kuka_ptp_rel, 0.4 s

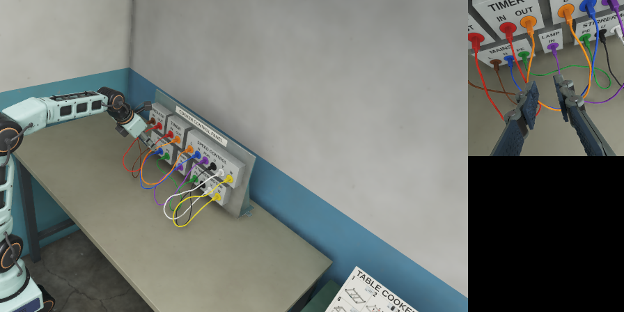R joints -27 5 -18 95 -7 44 13, 603 75 230, 60 0 -80, 0 -100 0, 27. Torso joints 150. Base. Camera -175 -845 1072, 68 47 -57, 66 -72 20

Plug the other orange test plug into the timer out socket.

PTP_REL {A1 0.67, A2 -12.38, A3 0.49, A4 9.05, A5 -2.70, A6 7.04, A7 -0.76}
GRIP(86.3)
